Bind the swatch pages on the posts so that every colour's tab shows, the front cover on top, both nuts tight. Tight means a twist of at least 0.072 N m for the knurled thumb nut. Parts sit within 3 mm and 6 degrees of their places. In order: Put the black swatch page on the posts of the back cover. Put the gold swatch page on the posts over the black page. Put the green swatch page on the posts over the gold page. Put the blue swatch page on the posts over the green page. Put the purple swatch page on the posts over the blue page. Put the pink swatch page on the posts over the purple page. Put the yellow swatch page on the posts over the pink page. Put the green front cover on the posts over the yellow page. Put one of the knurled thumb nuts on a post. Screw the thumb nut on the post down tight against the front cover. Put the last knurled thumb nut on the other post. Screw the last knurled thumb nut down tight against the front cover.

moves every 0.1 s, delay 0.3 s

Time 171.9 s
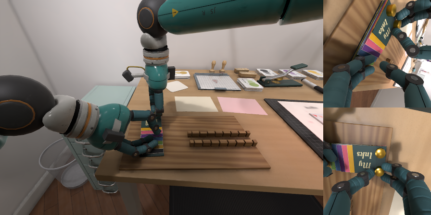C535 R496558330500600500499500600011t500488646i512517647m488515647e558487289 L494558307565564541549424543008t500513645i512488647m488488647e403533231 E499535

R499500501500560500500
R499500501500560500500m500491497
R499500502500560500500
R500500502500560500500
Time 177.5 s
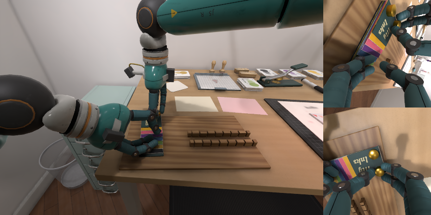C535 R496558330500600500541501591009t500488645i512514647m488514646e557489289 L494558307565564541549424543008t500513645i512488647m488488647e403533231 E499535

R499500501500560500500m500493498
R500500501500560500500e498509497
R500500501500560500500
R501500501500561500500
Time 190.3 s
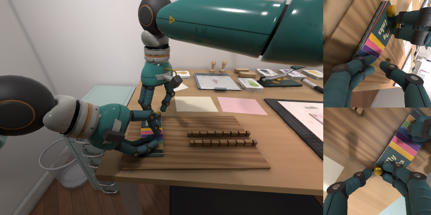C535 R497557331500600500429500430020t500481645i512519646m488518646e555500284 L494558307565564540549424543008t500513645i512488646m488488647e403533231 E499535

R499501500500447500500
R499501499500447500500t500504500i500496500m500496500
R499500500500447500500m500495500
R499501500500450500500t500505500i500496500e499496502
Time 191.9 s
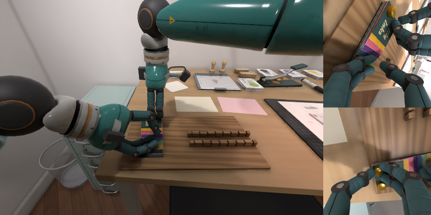C535 R496558331500600500479500402007t500487645i512512646m488512646e556498285 L494558307565564540549424543008t500513645i512488647m488488647e403533231 E499535

R500500499500552500500t500512495m500490496
R500499499500549500500
R500500500500531500500
R500500500t500513494i500493497m500489495
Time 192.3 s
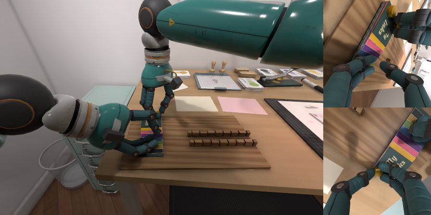C535 R497558331500600500416500445007t500487645i512511646m488512647e554502283 L494558307565565540549424543008t500513645i512488647m488488647e403533231 E499535

Rt500514494m500488495 Li500494501
hold
R500500500500502500500
R500500500500513500500
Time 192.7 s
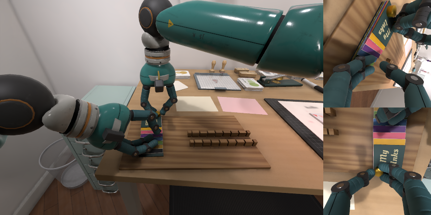C535 R497558331500600500401500489007t500488645i512511646m488512647e554504282 L494558307565564540549424543008t500513645i512488647m488488647e403533231 E499535

R500500500500522500500
R499500500500517500500
hold
Rt500513494i500495498m500486494
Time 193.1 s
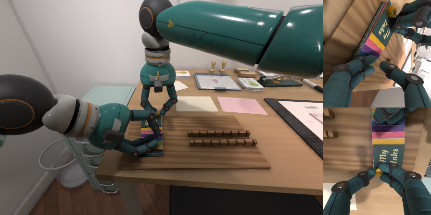C535 R497558330500600500400500497006t500488645i512510645m488513647e553505281 L494558307565564540549424543008t500513645i512488646m488488647e403533231 E499535

Li500494502
R500500501500502500500
R500499501500512500500
R500499500500521500500e495506495 Li500494502
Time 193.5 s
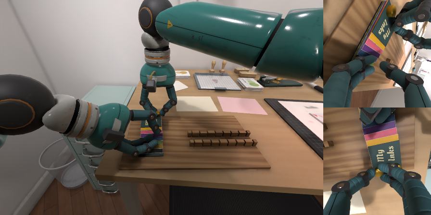C535 R497558330500600500401500511006t500488645i512510645m488513647e553505281 L494558307565564541549424543008t500513645i512488646m488488647e403533231 E499535

R500500500500516500500
hold
hold
hold
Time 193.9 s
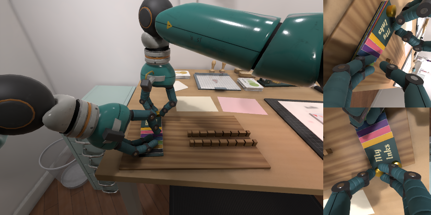C535 R497558330500600500405500530006t500488645i512510645m488513647e552507280 L494558307565564541549424542008t500513645i512488647m488488647e403533231 E499535

R500499501t500507497i500498499m500493497
R500498502500496500500t500501500i500499500m500499500
R500498502500476500500t500498500i500502500m500501500 Li500494501
R500498502500453500500t500497500i500503500m500503500
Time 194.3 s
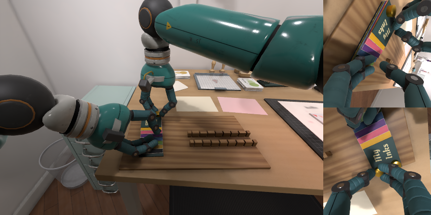C535 R497558330500600500405500532006t500488645i512510645m488513647e552507279 L494558307565564541549424542008t500513645i512488647m488488647e403533231 E499535

R500498502500442500500t500497499i500503499m500504499
R500498502500440500500t500496500i500504500m500505500
R500500501500440500500t500496500i500505500m500503500
R499503501500440500500t500503500i500498501m500496500
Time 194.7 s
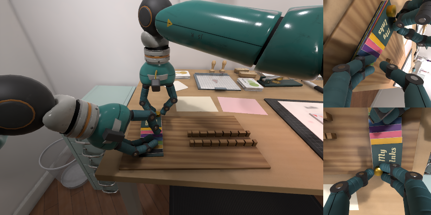C535 R497557331500600500401500486012t500485645i512513646m488515647e553505281 L494558307565564541549424542008t500513645i512488647m488488647e403533231 E499535

R498503501499440500500t500504500i500497501
R499502501499444500500m500495500e500494504
R499501501500465500500t500504500i500495500m500495500
R500501500500492500500t500504500i500499499m500498500 Li500494502
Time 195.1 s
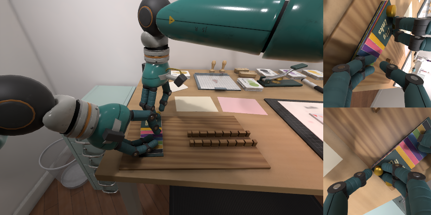C535 R496558331500600500449500414015t500484645i512516646m488517647e555500284 L494558307565564541549424543008t500513645i512488646m488488647e403533231 E499535

R501500500500522500500t500504498i500496498m500497498
R502500500500547500500t500509496i500491497m500493497
R501500499501558500500t500514493i500487495m500488495
R501500499501555500500t500513494i500490496
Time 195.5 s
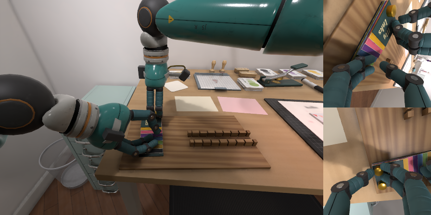C535 R496558332500600500474500403010t500487646i512514647m488513647e555498285 L494558307565564541549424543008t500513645i512488647m488488647e403533231 E499535

R500500500500535500500t500513494m500487495
R499499501500513500500t500512495i500495498m500487495
R499499501t500513494m500485494
R500500501
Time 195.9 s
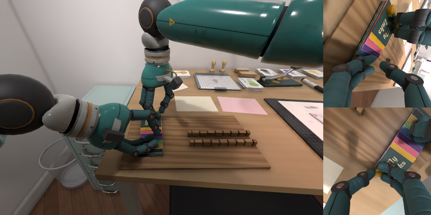C535 R497558331500600500417500444006t500488644i512509645m488514647e555502283 L494558307565564541549424542008t500513645i512488647m488488647e403533231 E499535

R500500501500502500500
R500500500500512500500
R500500500500521500500
R499500500500517500500
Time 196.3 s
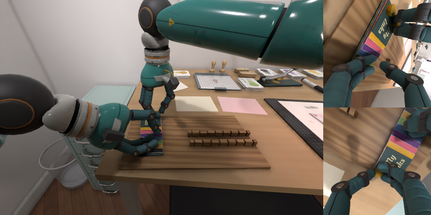C535 R497558331500600500415500447006t500488644i512509645m488514647e555502283 L494558307565564541549424542008t500513645i512488647m488488647e403533231 E499535

hold
hold
R500500501
hold
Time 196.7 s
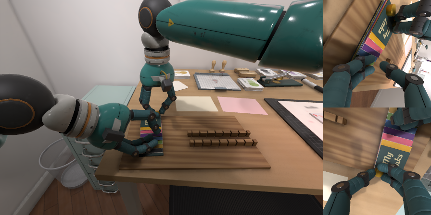C535 R497558331500600500406500467006t500489644i512509645m488514647e554503282 L494558307565564541549424542008t500513645i512488647m488488647e403533231 E499535

hold
hold
hold
R500500500500515500500
R500500499500527500500e495507495
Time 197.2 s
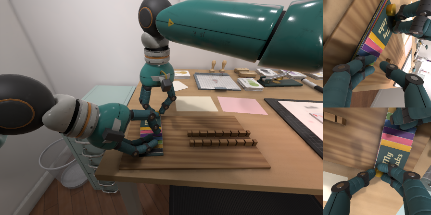C535 R497558331500600500406500466006t500489644i512509645m488514647e554503282 L494558307565564541549424542008t500513645i512488647m488488647e403533231 E499535

R500500500500520500500i500497499m500484493
R500499500500507500500
R500500501
R500500501i500499500m500483493
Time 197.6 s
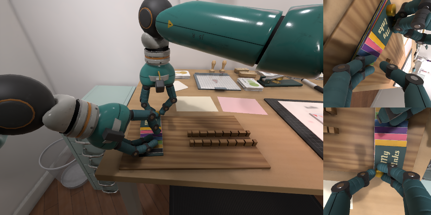C535 R497558331500600500400500491005t500489644i512507645m488515647e553505281 L494558307565564541549424542008t500513645i512488647m488488647e403533231 E499535

hold
hold
R500499502t500509496i500499500m500487495
R499498503500497500500t500503499i500499500m500495499
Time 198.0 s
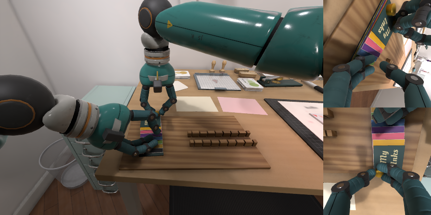C535 R497558331500600500400500492005t500489644i512508645m488515647e553505281 L494558307565564541549424542008t500513645i512488647m488488647e403533231 E499535

R499497503500479500500t500499500i500501500m500501500 Li500494501
R499496503500459499500t500498500i500502500m500502500
R500497503500449499500t500497499i500503499m500503499
R499499502500446500500t500496500i500503499m500504499
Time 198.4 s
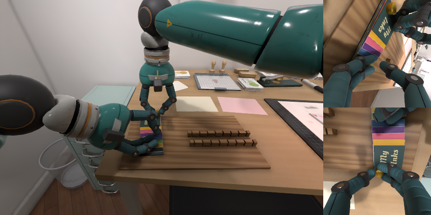C535 R496557331500600500401500486006t500488645i512508646m488516647e553504281 L494558307565564541549424542008t500513645i512488647m488488647e403533231 E499535

R499502501500448500500i500503499m500502500
R499503500499447500500
R499502500499448500500i500501500
R499502500500448500500t500499500i500503501e502496503
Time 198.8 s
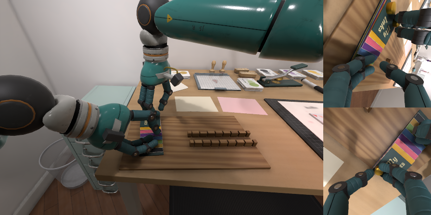C535 R496557332500600501445501417014t500484644i512512645m488519647e554499284 L494558307565564541549424542008t500513645i512488646m488488647e403533231 E499535

R499501500500448500500t500498501i500504501
R498500500499448500500t500498501i500504501
R499499500500447500500t500498501i500503501
R499501499500450500500 Li500494502
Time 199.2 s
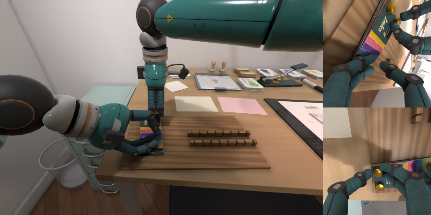C535 R496558332500600500519500402017t500483645i512515646m488519647e555496286 L494558307565564540549424543008t500513645i512488646m488488647e403533231 E499535

R500501499500469500500t500499500m500499500
R500501500500489500500i500501500
hold
hold
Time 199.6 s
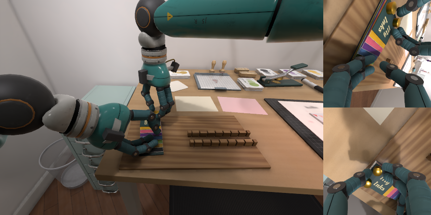C535 R495557332500600500574500432020t500481646i512518646m488519647e555493287 L494558307565564541549424543008t500513645i512488646m488488647e403533231 E499535

hold
R499500501t500504500i500496500m500495500
R498500502t500505500i500495500m500494500
Rt500505500
R499500501500502500500t500505500i500495500m500494500
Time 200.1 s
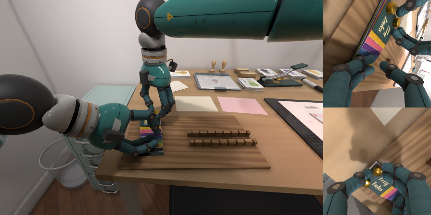C535 R495558332500600501576500435020t500481645i512518646m488518647e555493287 L494558307565564541549424543008t500513645i512488647m488488647e403533231 E499535

R500500501500515500500t500505500i500495500m500499499
R500500501500528500500t500501500i500499500m500497499
R501501501500534500500t500506497i500496498m500493497
R501501500500532500500t500510494i500492496m500488495e499508496
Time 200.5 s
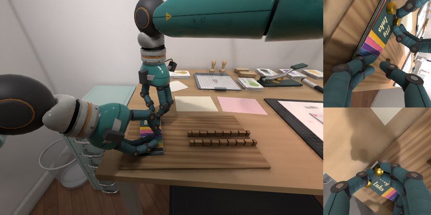C535 R495558332500600500574500432011t500486646i512514647m488514648e554493287 L494558307565564541549424542008t500513645i512488647m488488647e403533231 E499535

R500500500500520500500t500510495i500493497m500489496
R499500500500507500500m500488496
Rm500489496
Rt500510496
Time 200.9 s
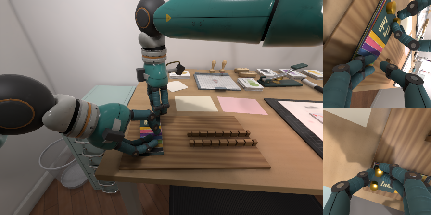C535 R495558332500600500536500407007t500488645i512511646m488513647e554495286 L494558307565564540549424543008t500513645i512488647m488488647e403533231 E499535

R500500500500502500500t500513494i500493497m500487495
R501500500500513500500t500514494i500492497m500486495
R501500500500522500500
R500500500500517500500
Ri500494498m500485494
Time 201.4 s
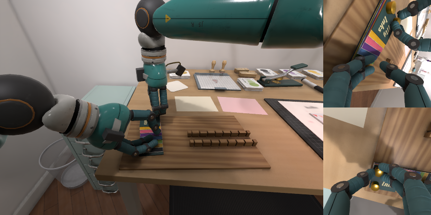C535 R495558332500600500530500405007t500488645i512510646m488513647e554496286 L494558307565564541549424543008t500513645i512488647m488488647e403533231 E499535

hold
hold
Rt500507497i500498499m500492497
R500499500t500501500i500500499m500499500
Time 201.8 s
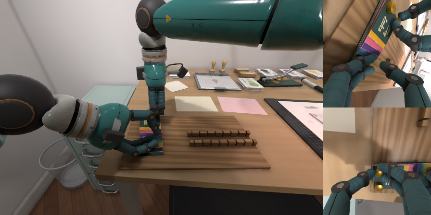C535 R495558332500600500512500401006t500488645i512509645m488514647e554496286 L494558307565565541549424543008t500513645i512488647m488488647e403533231 E499535

Rt500499500i500502500m500502500
Rt500497500i500503500m500503500
Rt500497499i500504500m500503499
Rt500495499i500506500m500504499
Rt500496500i500507501m500503500
Rm500501500 Li500495502
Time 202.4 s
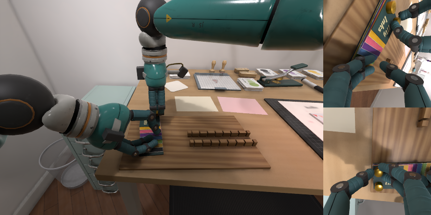C535 R495558332500600500512500401010t500486645i512511646m488516647e554496286 L494558307565565540549424543008t500513645i512488647m488488647e403533231 E499535

Ri500503501
R500499500
R500493500
R500484501501500500500 Li500495501
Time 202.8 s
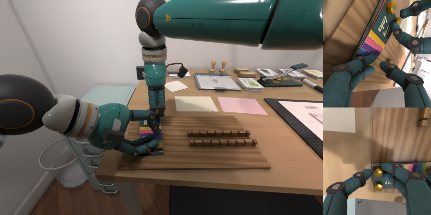C535 R495557332500600500512500401020t500481645i512517646m488519647e554496286 L494558307565564541549424543008t500513645i512488647m488488647e403533231 E499535

R506478498504496502500t500495501i500505500m500504500 L500499500t500508500i500486500m500492500
R517476492509489504500 L500493500t500511500i500481500m500489500
R527478487512485505500i500504500 L498486499i500480500
R536483482515483506500t500498500 L491480493i500485499
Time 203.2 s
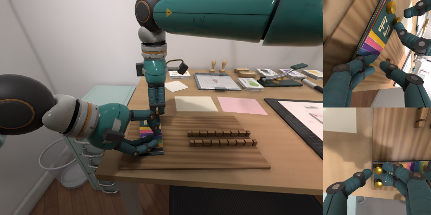C535 R495554332500600500512500401020t500481645i512518647m488519647e555495286 L494558307565565540549424543008t500513645i512488647m488488647e403533231 E499535

R543486479516481507500 L482476488i500500499
R546488476518480507500 L475478483i500507500
R547487476520479506500 L472479480
R546486476521478505500 L471480480i500506500
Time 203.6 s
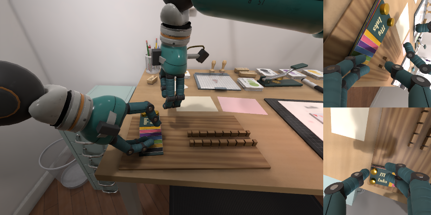C535 R506545328491598518530519407029t500476646i512523647m488522647e577496284 L492552305565564541549424543033t500524645i512469647m488478647e401532231 E499535

R544484478522479504500 L472479481
R538486480519483503500 L475480482
R528489485514487502500 L479483485
R515494493507493501500 L488491492
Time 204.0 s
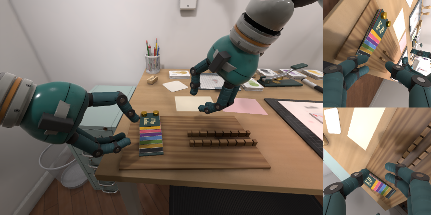C535 R526539319474588540553548430030t500476646i512523647m488523647e610494267 L480543297565564541549424543031t500524645i512475647m488477647e390526224 E499535

hold
R500501501500500500500 L500500501
hold
hold
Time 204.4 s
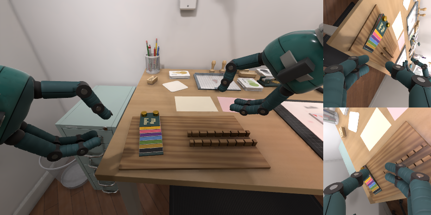C535 R538534313462576552563563454030t500476646i512523647m488523647e628486250 L472536291565564541549424543030t500524645i512477647m488477647e381520218 E499535

hold
hold
R500500500
hold
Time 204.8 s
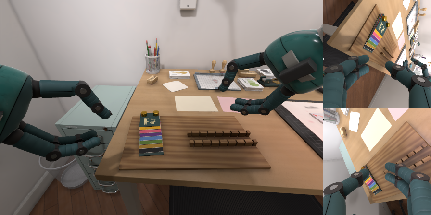C535 R538534313462576552563563454030t500476646i512523647m488523647e628486250 L472536291565564540549424543030t500524645i512477647m488477647e381520218 E499535

hold
hold
hold
hold
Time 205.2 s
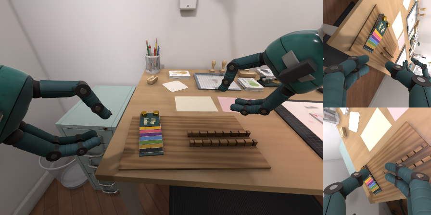C535 R538534313462576552563563454030t500476646i512523647m488523647e628486250 L472536291565564540549424543030t500524645i512477647m488477647e381520218 E499535

hold
hold
hold
hold
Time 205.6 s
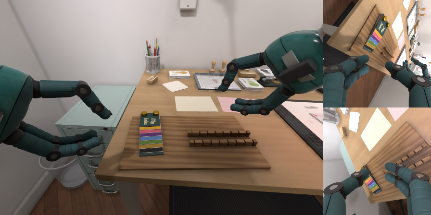C535 R538534313462576552563563454030t500476646i512523647m488523647e628486250 L472536291565564540549424543030t500524645i512477647m488477647e381520218 E499535

done
